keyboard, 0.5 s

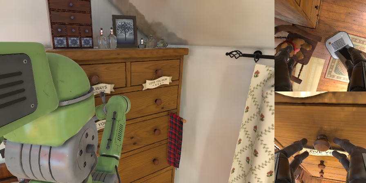R -208 375 855, -54 47 70, 79 0 61, 59, tips 18 -38 147, 18 38 147, -18 38 147, -18 -38 146. L -454 521 606, 8 99 8, 65 1 -76, 126, tips 18 74 147, 18 -74 147, -18 -74 147, -18 74 147. Camera 1608, 0 28 96, 100 -1 0

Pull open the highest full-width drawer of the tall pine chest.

R> a6 f3 w13 q3 z2 index 0 2 1 L> s1
